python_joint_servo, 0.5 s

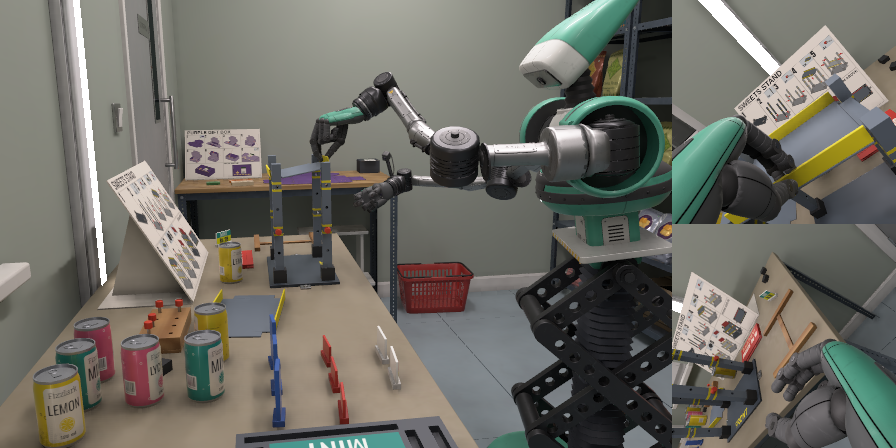R joints 33 53 -7 61 125 -71 26, 573 -393 939, 7 100 1, 90 -7 -42, 20, tips 15 30 124, 24 65 125, 6 64 125, -10 40 66, -21 39 60. L joints 93 8 -62 79 23 -102 64, 642 8 1101, 27 13 -95, -92 -26 -30, 0, tips 15 -40 123, 23 -52 125, 6 -52 125, -10 -43 56, -22 -42 51. Torso joints 220. Base. Camera 422 1414 1229, 13 -97 -20, -99 -13 -2
right.servo_j([0.572, 0.921, -0.115, 1.068, 2.178, -1.241, 0.460])
right.gripper.move(0.020)
right.move_thumb(0.015, 0.030, 0.124)
right.move_index(0.024, 0.065, 0.125)
right.move_middle(0.006, 0.064, 0.125)
right.move_ring(-0.010, 0.040, 0.066)
right.move_little(-0.021, 0.039, 0.060)
left.servo_j([1.626, 0.137, -1.080, 1.386, 0.394, -1.772, 1.109])
left.gripper.move(0.000)
left.move_thumb(0.015, -0.040, 0.123)
left.move_index(0.023, -0.052, 0.125)
left.move_middle(0.006, -0.052, 0.125)
left.move_ring(-0.010, -0.043, 0.056)
left.move_little(-0.022, -0.042, 0.051)
torso.move(0.220)
base.move(0.000, 0.000, 0.000)

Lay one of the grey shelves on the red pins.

right.servo_j([0.570, 0.921, -0.114, 1.069, 2.179, -1.241, 0.460])
right.move_ring(-0.010, 0.041, 0.066)
right.move_little(-0.021, 0.038, 0.059)
left.servo_j([1.545, 0.222, -1.163, 1.588, 0.224, -1.733, 1.245])
left.move_thumb(0.022, -0.079, 0.100)
left.move_index(0.017, -0.026, 0.111)
left.move_middle(0.004, -0.027, 0.107)
